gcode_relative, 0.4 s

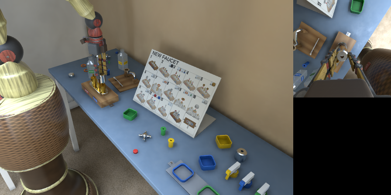R 417 -52 170, 0 0 -100, -88 -47 0, 40. Base. Camera -104 -1052 809, 52 62 -59, 77 -64 0

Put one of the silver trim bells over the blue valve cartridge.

G91 G1 X-0.1 Y0.3 Z-9.2 A0.0 B0.0 C0.0 S31.0
